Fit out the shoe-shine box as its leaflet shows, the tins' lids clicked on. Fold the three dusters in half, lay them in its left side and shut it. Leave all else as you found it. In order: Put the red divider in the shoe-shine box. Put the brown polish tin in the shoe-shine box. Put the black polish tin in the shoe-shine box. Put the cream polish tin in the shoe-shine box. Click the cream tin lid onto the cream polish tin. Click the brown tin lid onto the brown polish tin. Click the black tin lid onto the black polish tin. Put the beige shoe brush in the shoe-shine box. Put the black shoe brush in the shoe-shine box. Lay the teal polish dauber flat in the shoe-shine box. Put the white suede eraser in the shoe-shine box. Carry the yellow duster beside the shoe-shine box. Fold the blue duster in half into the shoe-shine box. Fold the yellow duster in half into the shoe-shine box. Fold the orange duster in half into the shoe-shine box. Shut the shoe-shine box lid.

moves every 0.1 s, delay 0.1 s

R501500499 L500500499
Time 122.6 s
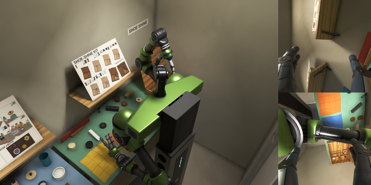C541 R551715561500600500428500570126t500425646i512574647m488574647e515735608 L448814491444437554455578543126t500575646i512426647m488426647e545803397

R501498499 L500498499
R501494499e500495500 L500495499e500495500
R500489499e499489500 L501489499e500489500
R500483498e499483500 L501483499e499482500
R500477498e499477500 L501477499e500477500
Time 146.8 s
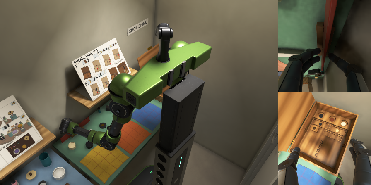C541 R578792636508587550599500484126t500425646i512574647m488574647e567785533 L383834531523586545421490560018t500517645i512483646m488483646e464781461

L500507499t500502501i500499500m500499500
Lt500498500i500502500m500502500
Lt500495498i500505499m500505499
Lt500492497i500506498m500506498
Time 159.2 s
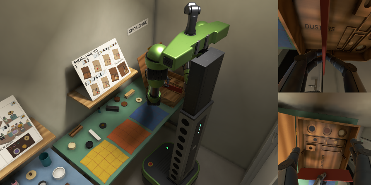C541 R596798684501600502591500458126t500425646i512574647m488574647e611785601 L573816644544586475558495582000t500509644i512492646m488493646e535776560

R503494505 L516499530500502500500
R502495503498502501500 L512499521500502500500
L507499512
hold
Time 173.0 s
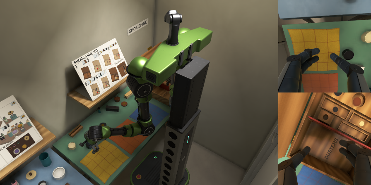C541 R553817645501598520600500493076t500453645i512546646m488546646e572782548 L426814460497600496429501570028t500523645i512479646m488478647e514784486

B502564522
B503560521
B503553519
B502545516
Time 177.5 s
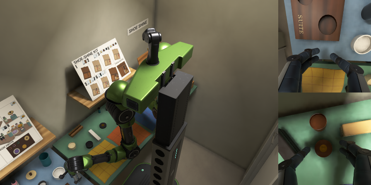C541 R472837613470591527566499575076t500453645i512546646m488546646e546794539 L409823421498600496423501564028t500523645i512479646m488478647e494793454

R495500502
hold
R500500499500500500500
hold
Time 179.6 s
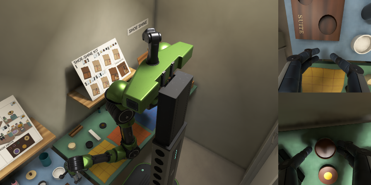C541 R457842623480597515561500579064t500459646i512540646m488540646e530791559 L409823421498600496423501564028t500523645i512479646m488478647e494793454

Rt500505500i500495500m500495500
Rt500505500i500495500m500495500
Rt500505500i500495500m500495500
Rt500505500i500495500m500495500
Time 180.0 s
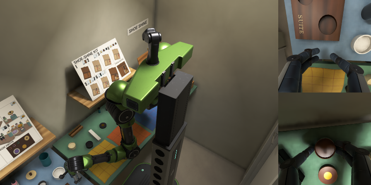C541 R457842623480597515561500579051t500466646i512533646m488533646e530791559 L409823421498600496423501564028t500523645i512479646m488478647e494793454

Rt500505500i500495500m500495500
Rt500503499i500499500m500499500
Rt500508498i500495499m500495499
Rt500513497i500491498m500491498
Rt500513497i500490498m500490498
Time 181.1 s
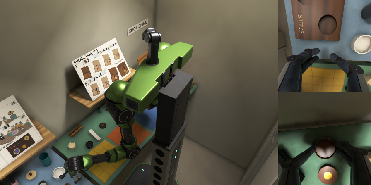C541 R459840622476595519562500579046t500469645i512532646m488532646e533792557 L409823421498600496423501564028t500523645i512479646m488478647e494793454

R533489478507511508500
R540491475507516508500
R543491477506519506500
R542491483503520503500
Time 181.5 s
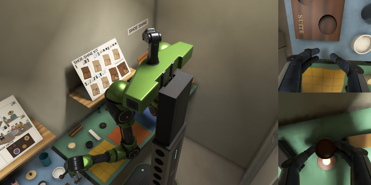C541 R470837616473592529573500569046t500469645i512532646m488532646e545794540 L409823421497600496423501564028t500523645i512479646m488478647e494793454

R540489490500520501500
R539487498497521499500
R539485503496521499500
R539484506496521498500
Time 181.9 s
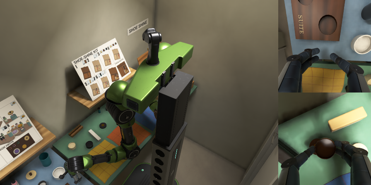C541 R483833614480592533587501549046t500469645i512532646m488532646e551792529 L409823421498600496423501564028t500523645i512479646m488478647e494793454

R540483508496521498500
R540483510496521498500
R542483511496522498500
R543484512496521498500
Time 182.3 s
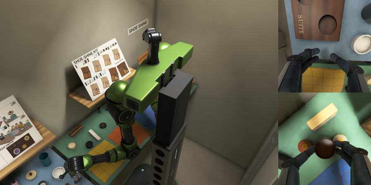C541 R497828617490594532597502526046t500469645i512532646m488532646e550792525 L409823421497600496423501564028t500523645i512479646m488478647e494793454

R544485513496521498500
R546486514496521498500
R548487515497522499500
R551488516498522499500
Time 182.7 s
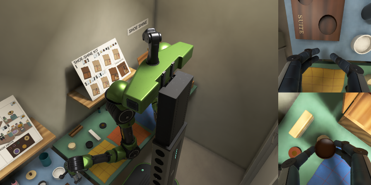C541 R513823622499596529600501501046t500469645i512532646m488532646e547792524 L409823421498600496423501564028t500523645i512479646m488478647e494793454

R554488517499522500500
R556489518499521500500
R558490520498521500500
R558491523498520499500
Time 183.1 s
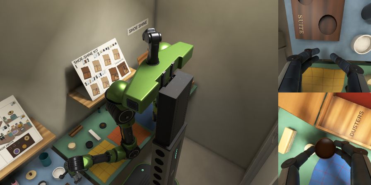C541 R531819629505596527597501476046t500469645i512532646m488532646e543793527 L409823421498600496423501564028t500523645i512479646m488478647e494793454

R558493526498520499500
R558495530499518499500
R557497532500516499500
R556499534500514499500
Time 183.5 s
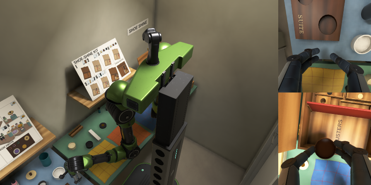C541 R551817638511597523590501456046t500469645i512532646m488532646e543794539 L409823421498600496423501564028t500523645i512479646m488478647e494793454

R555501535500513499500
R554502536500512500500
R553502537501511500500
R551503539501508500500
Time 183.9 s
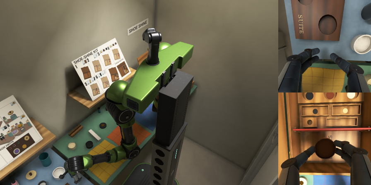C541 R569818651514597521582501443046t500469645i512532646m488532646e548793553 L409823421497600496423501564028t500523645i512479646m488478647e494793454

R549504541501506499500
R547508543
R544513543
R539518540
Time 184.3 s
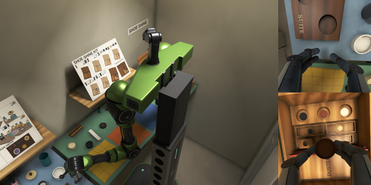C541 R585821666515597521579500439046t500469645i512532646m488532646e556789567 L409823421497600496423501564028t500523645i512479646m488478647e494793454

R533521536
R525520529
R517516522
R509510512
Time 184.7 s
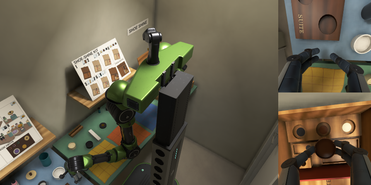C541 R595828677515597520579500439046t500469645i512532646m488532646e562784578 L409823421497600496423501564028t500523645i512479646m488478647e494793454

hold
hold
hold
hold
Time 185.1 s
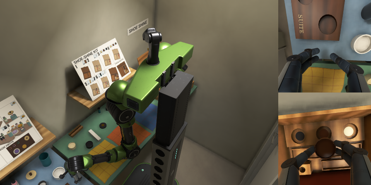C541 R596829678516597521579500439046t500469645i512532646m488532646e562784579 L409823421497600496423501564028t500523645i512479646m488478647e494793454

hold
hold
hold
R499498498
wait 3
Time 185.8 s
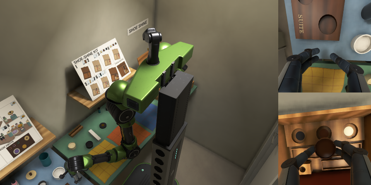C541 R595829678516596521579500439046t500469645i512532646m488532646e562784579 L409823421497600496423501564028t500523645i512479646m488478647e494793454

R502500501
R505501505
R508502509
R510503512499500500500
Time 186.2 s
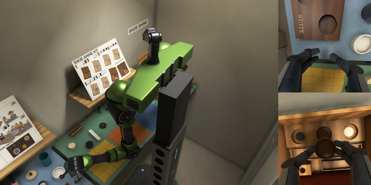C541 R597830680516596521579500439046t500469645i512532646m488532646e563783580 L409823421497600496423501564028t500523645i512479646m488478647e494793454

R511505513
R511505514
R509508512
R507509510
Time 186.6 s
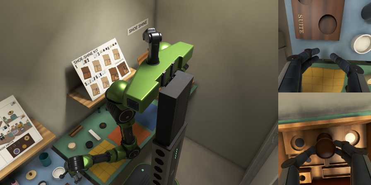C541 R600832685516597520579500439046t500469645i512532646m488532646e566780586 L409823421497600496423501564028t500523645i512479646m488478647e494793454

R505510505
R502508502
hold
hold
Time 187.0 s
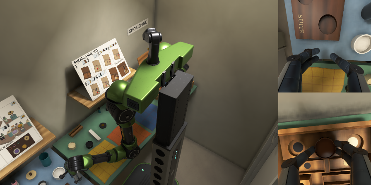C541 R601836686516597520579500439046t500469645i512532646m488532646e567778588 L409823421497600496423501564028t500523645i512479646m488478647e494793454

R500499499
R500499499500500501500
hold
hold
hold
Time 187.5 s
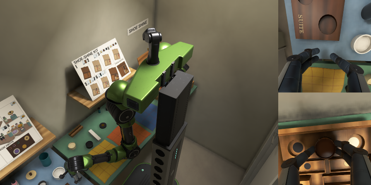C541 R601836687515597520579500439046t500469645i512532646m488532646e567778588 L409823421497600496423501564028t500523645i512479646m488478647e494793454

R501499499
hold
R501500499
R500501499
R500502499
R500503499
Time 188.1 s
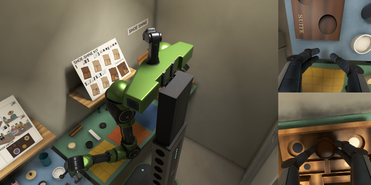C541 R602836687515597520579500439046t500469645i512532646m488532646e568778588 L409823421497600496423501564028t500523645i512479646m488478647e494793454

R500503499
R500503499
R500503499
R500502499
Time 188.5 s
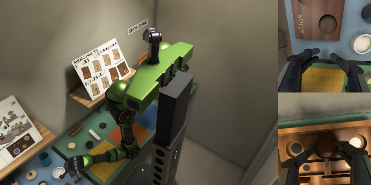C541 R602838687515597520579500439046t500469645i512532646m488532646e568778588 L409823421497600496423501564028t500523645i512479646m488478647e494793454

R500501499
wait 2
R500499499t500506499i500494499m500494499
Rt500501500i500499500m500500501
Rt500499500i500502500m500502500
Rt500498500i500503500m500503500
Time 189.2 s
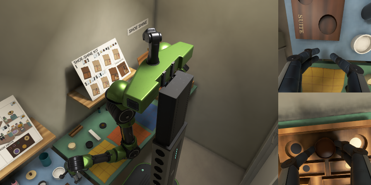C541 R601838687515597520579500439048t500467645i512532647m488532647e568778588 L409823421497600496423501564028t500523645i512479646m488478647e494793454

Rt500497500i500504500m500504500
Rt500492500i500507500m500508500
Rt500493500i500505500m500509500
Rm500508500
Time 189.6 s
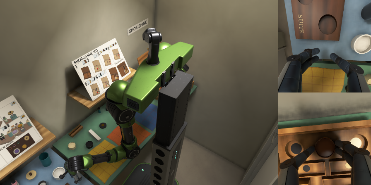C541 R601838687515597520579500439061t500461645i512538647m488538646e568778588 L409823421497600496423501564028t500523645i512479646m488478647e494793454

Rm500506500
Ri500501500
R500492498
R499481497
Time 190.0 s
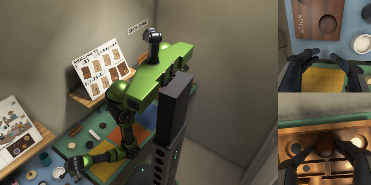C541 R602838687515597520579500439065t500459645i512539646m488543646e568778588 L409823421497600496423501564028t500523645i512479646m488478647e494793454

R493469492t500497500i500503500
R483462482500498500500m500499500
R472464470500497499500t500495500i500505500m500501500
R464470461500495499500t500497500
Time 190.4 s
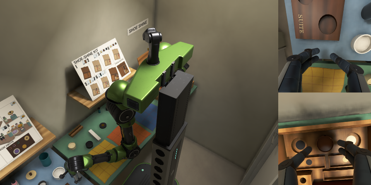C541 R598828684515597520580500440069t500457645i512542646m488544646e564781583 L409823421497600496423501564028t500523645i512479646m488478647e494793454

R458479457500495500500t500497500i500504500m500502500
R455486455500493500500
R453492455500492500500
R452495456500491500500
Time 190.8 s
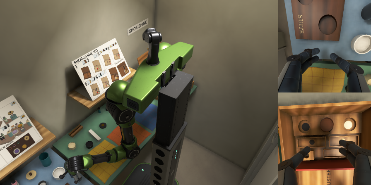C541 R584821669515596522584500445075t500453645i512546646m488545646e556789569 L409823421497600496423501564028t500523645i512479646m488478647e494793454

R450496459499490501500
R448497460499489501500
R447497462498488501500
R447498463499487501500
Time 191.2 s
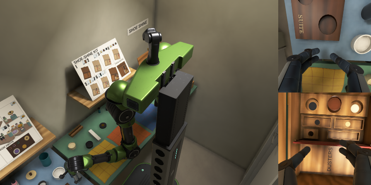C541 R568820655512597523589500455075t500453645i512546646m488546646e548792555 L409823421497600496423501564028t500523645i512479646m488478647e494793454

R447498464499487501500
R446499464499487501500
R446501465499486501500
R445503468500486501500
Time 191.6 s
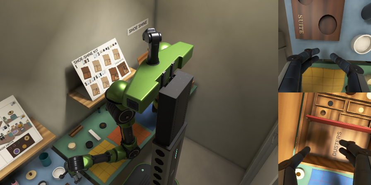C541 R549820643508597524595499469075t500453645i512546646m488546646e544794543 L409823421497600496423501564028t500523645i512479646m488478647e494793454

R444506471501486501500
R443510474501486500500
R442512476501485500500
R443515476501485501500
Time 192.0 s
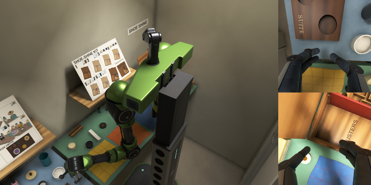C541 R530822633505597525599499485075t500453645i512546646m488546646e544793533 L409823421497600496423501564028t500523645i512479646m488478647e494793454

R444514474501484501500
R446514471501484501500
R448511465501482501500
R452509460502481502500
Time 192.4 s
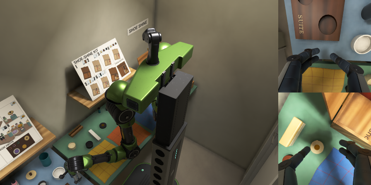C541 R508827623499596527600499507076t500453645i512546646m488546646e547792527 L409823421498600496423501564028t500523645i512479646m488478647e494793454

R463506464501484502500
R478503477
R491501491500496501500
hold
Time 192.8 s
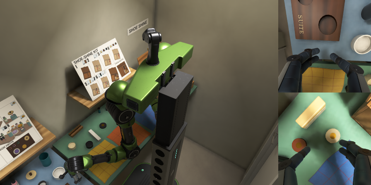C541 R499829613495596528598500520076t500453645i512546646m488546646e551791523 L409823421498600496423501564028t500523645i512479646m488478647e494793454

R501500500
hold
R499500497500499500500
R487501484501493501500
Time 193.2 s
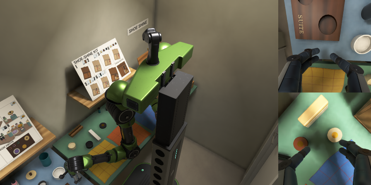C541 R498829613494596528598500521076t500453645i512546646m488546646e551791523 L409823421498600496423501564028t500523645i512479646m488478647e494793454

R474502469502486501500
R465503458502481502500
R463503455502479502500
R464503454502479502500
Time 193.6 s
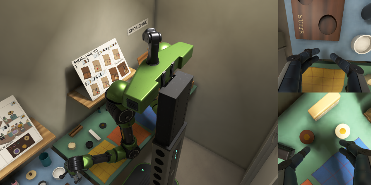C541 R490830603489595528593500536076t500453645i512546646m488546646e557790521 L409823421498600496423501564028t500523645i512479646m488478647e494793454

R464502454502478502500
R464502453502478502500
R464502453502478502500
R464502452502478502500
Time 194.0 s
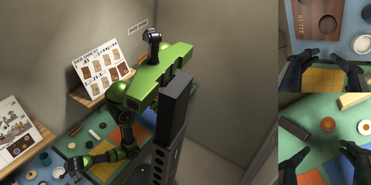C541 R477831588481594527582500558076t500453645i512546646m488546646e564789523 L409823421498600496423501564028t500523645i512479646m488478647e494793454

R463502451502479502500
R462502450502479502500
R462502449501480502500
R463501448500481502500
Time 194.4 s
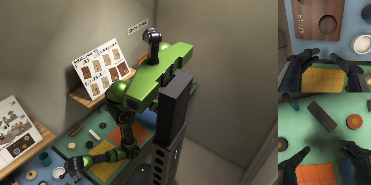C541 R465831571473593524565499576076t500453645i512546646m488546646e566790530 L409823421498600496423501564028t500523645i512479646m488478647e494793454

R464501447499481501500
R464501446499482501500
R465501445499483500500
R467501444499484500500
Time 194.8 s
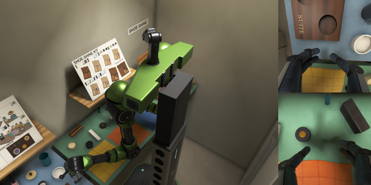C541 R452832553468593518547499588076t500453645i512546646m488546646e561792538 L409823421498600496423501564028t500523645i512479646m488478647e494793454

R468500444499484500500
R470501443499484500500
R471500443499485500500
R472500442499486500500
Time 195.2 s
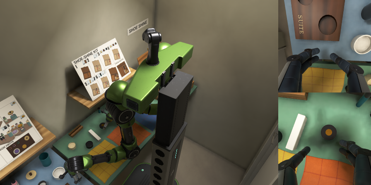C541 R442833533466593512530499595076t500453645i512546646m488546646e550793542 L409823421498600496423501564028t500523645i512479646m488478647e494793454

R473500442499486500500
R476500445499487500500
R479499449499489500500
R483499459499492500500
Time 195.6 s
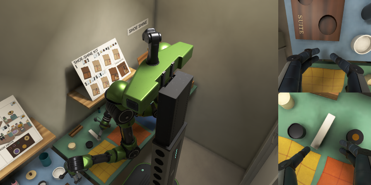C541 R433833514465593507515499599076t500453645i512546646m488546646e539793541 L409823421498600496423501564028t500523645i512479646m488478647e494793454

R488499469499494500500
R493499482
R498499491499498500500
hold
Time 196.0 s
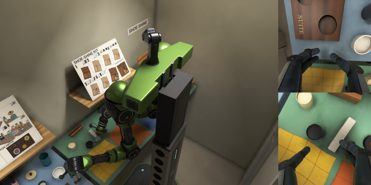C541 R429833504465593504509499600076t500453645i512546646m488546646e533793539 L409823421498600496423501564028t500523645i512479646m488478647e494793454

hold
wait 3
R502500501
R502500502
hold
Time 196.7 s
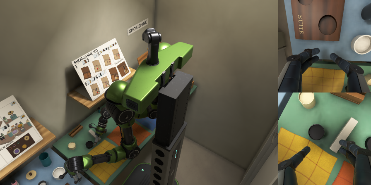C541 R429833503465594503508500600076t500453645i512546646m488546646e533793539 L409823421498600496423501564028t500523645i512479646m488478647e494793454

hold
hold
R498500498
R493502495500500499500
R487504492
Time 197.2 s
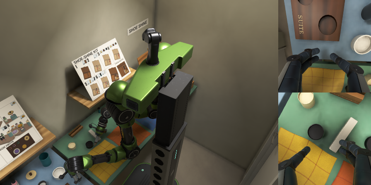C541 R428833503465594503508500600076t500453645i512546646m488546646e532793539 L409823421498600496423501564028t500523645i512479646m488478647e494793454

R483506491500500498500
R481508490
R480509491499500498500t500503500i500497500m500497500
R481512492t500504500
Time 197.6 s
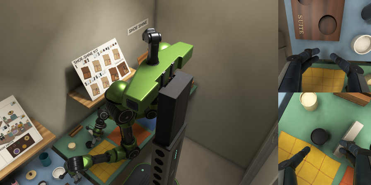C541 R422836500467594503508500600075t500453645i512546646m488546646e525792537 L409823421498600496423501564028t500523645i512479646m488478647e494793454

R483514495i500497500m500497500
R487513497t500503500i500498500m500497500
R492509499t500508500i500494500m500494500
R497505500t500503500i500498500m500498500
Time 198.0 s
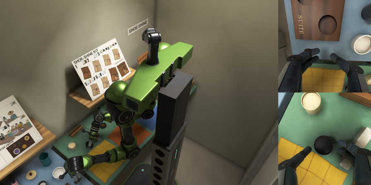C541 R416840498468595503508500600068t500458645i512543646m488542646e519790536 L409823421498600496423501564028t500523645i512479646m488478647e494793454

R499502501t500499500
hold
Rm500501500
hold
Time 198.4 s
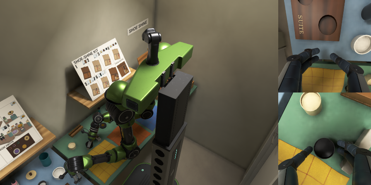C541 R415841498468595502508500600065t500458645i512541646m488540646e519790536 L409823421498600496423501564028t500523645i512479646m488478647e494793454

hold
Rt500505500i500495500m500495500
hold
Rt500505500i500495500m500495500
Rt500505500i500495500m500495500
Rt500505500i500495500m500495500
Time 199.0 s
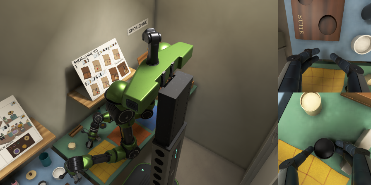C541 R416841498468595502508500600055t500464645i512535647m488535646e519790536 L409823421498600496423501564028t500523645i512479646m488478647e494793454

Rt500501500i500495500m500495500
Rt500499500i500495500m500495500
Rt500502500i500499500m500499500
Rt500509498i500497499m500497499
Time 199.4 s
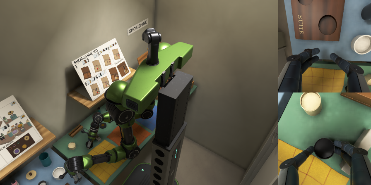C541 R416841499468595502508500600050t500464645i512531647m488531647e519790536 L409823421498600496423501564028t500523645i512479646m488478647e494793454

Rt500515497i500494499m500494499
Rt500515497i500491498m500491498
Ri500489498m500489498
hold
hold
